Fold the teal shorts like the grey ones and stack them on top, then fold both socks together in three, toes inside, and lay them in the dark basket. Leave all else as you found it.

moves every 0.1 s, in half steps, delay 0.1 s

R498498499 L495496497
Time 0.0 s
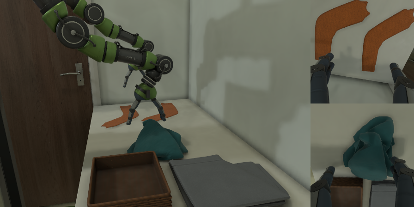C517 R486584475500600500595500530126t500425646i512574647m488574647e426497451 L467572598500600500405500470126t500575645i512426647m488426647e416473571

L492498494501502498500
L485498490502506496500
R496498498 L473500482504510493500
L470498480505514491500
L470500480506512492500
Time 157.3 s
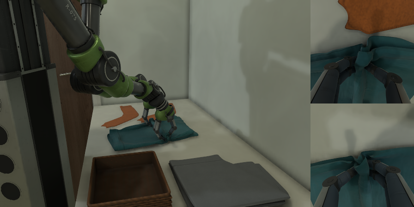C517 R505613494500600500405500468004t500489642i512511644m488511644e454523417 L490613537500600499594500533005t500511642i512489644m488488645e435538456

Rt500516492 L498506499i500514494m500515494
R499508497i500487495 Li500514494
Lt500483492
hold
R498506495
hold
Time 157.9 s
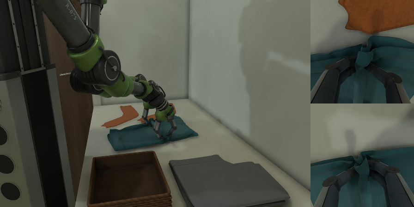C517 R505613494500600500405500468004t500490642i512511644m488510644e455522417 L490613537500600500594500533004t500510642i512489644m488489645e435538456

Ri500487495
hold
L499504497
R499508497
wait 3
R498506495
R500500496 L501498498
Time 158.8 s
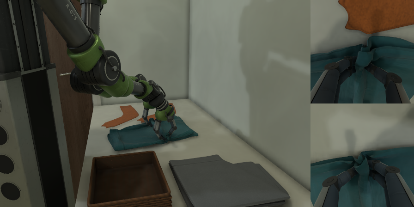C517 R505613494500600500405500468004t500490642i512511644m488510644e455522417 L490613537500600500594500533004t500510642i512489644m488489645e435538456

R502492496 L501490498
R502484496 L501482498500502500500
R504478497t500517492i500487495m500486494 L501476498i500515494
R504472497 L503472499m500514494
R503468499 L503468499
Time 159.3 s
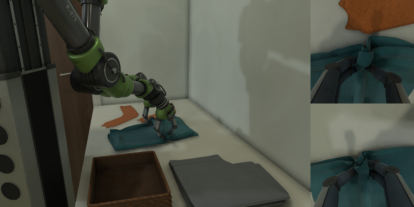C517 R506611493500600499405500468004t500490642i512510644m488510644e454524416 L491611537500600499595500532004t500510642i512489644m488490644e435538456

R503464499i500486494 L504464500
R504462500 L504462500
R507458499 L506458501500502500500
R507454499m500485494 L506454501
R507450499 L509450500
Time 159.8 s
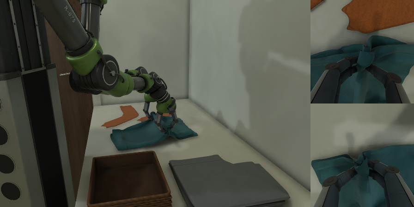C517 R507604494500600500405500468003t500490642i512510644m488510644e453525413 L492603537500600499595500532004t500510642i512489644m488490644e434538456

R505446498500502500500 L511448501
R505444498t500518491 L513444502500502500500
R508442497 L513440502
R508440497502504501500 L513438500501504498500
R509438496504506505500 L516438499502506496500
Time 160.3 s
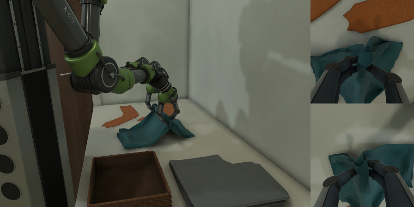C517 R509592494500600500405500469003t500490642i512510644m488510645e453526412 L495592537500600500595500530004t500510642i512489644m488490644e435538458

R507438495506510505500 L518438500502510496500
R508438493508510506500 L519438498502512496500
R507440495508510506500 L521438499500512496500
R510440494508510506500 L521440498500512496500
R508442493506510505500 L521442498500512496500
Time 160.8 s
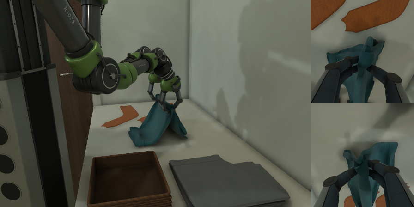C517 R511579493496600505403497475003t500490642i512510644m488510645e454527410 L499578537502600501597498524004t500510642i512489644m488490644e436539461

R508444493506510505500 L522446496500510496500
R506450492505510507500 L522450496500510496500
R506452492505510507500 L521452498500508496500
R506458492506508505500 L518456496502508496500m500514494
R504460493504508505500 L518460496502508496500
